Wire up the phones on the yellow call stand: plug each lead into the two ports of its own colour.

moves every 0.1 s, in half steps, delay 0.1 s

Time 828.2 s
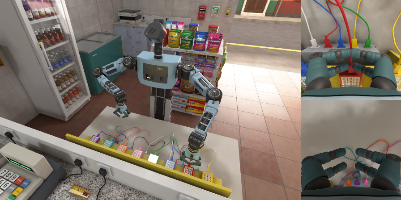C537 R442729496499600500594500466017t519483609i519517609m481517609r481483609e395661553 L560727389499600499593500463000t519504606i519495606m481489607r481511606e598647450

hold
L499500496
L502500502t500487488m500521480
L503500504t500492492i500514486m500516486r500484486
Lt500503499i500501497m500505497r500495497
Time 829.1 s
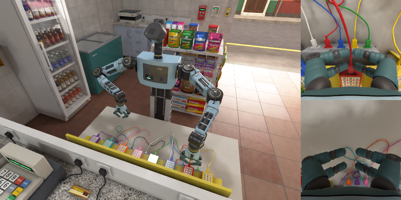C537 R442729495500600500594500466017t519483609i519517609m481517609r481483609e395661553 L560728389499600499593500463012t519515608i519487608m481485609r481515608e599647450

Lt500501500i500498500m500499500r500501500
Li500501500
hold
Lt500499500
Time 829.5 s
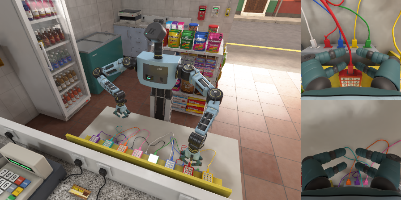C537 R442729495500600500594500466017t519483609i519517609m481517609r481483609e395661553 L560728389499600499593500463019t519517609i519483609m481483609r481517609e599647451

hold
hold
L504476511t500510502i500490502m500491502r500510502
L511456528
L526442566e572464540
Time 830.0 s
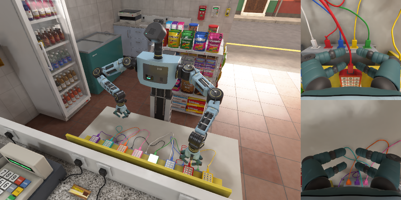C537 R442729495500600500594500466017t519483609i519517609m481517609r481483609e395661553 L561725390499600499593500463030t519523611i519478610m481478610r481523610e601645452

L542444608e599462565
L554452643m500498500e614466589
L562458664e613472608
L566464673504500499500
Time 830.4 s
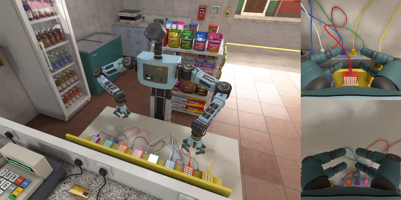C537 R442729495500600500594500466017t519483609i519517609m481517609r481483609e395661553 L568717409499600498593500463037t519527611i519474611m481474611r481527611e619640464

L564466675
L561468670
L557472656
L545476626
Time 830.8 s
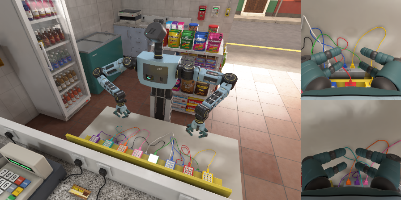C537 R442729495500600500594500466017t519483609i519517609m481517609r481483609e395661553 L579711436500600498593500463037t519527611i519474611m481474611r481527611e633636487

L533484594
L521490557
L512496530e508500531
hold
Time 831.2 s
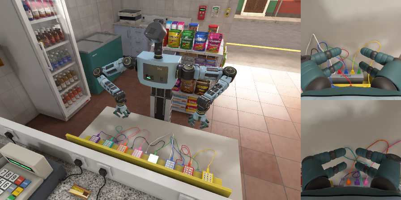C537 R442729495500600500594500466017t519483609i519517609m481517609r481483609e395661553 L583709448500600499593500463037t519527611i519474611m481474611r481527611e636634499

hold
L501498504
hold
hold
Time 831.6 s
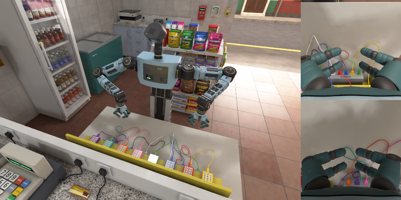C537 R442729495500600500594500466017t519483609i519517609m481517609r481483609e395661553 L583709449500600500593500463037t519527611i519474611m481474611r481527611e637634500

hold
hold
hold
hold
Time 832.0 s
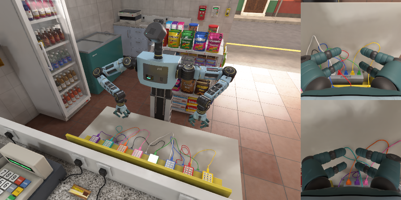C537 R442729495500600500594501466017t519483609i519517609m481517609r481483609e395661553 L583709449500600500593500463037t519527611i519474611m481474611r481527611e637634500

hold
hold
hold
hold
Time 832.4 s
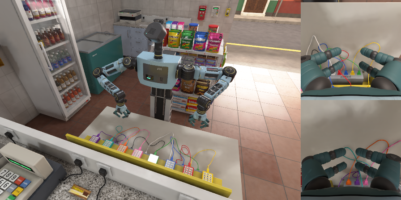C537 R442729495500600500594501466017t519483609i519517609m481517609r481483609e395661553 L583709449500600500593500463037t519527611i519474611m481474611r481527611e637634500

done
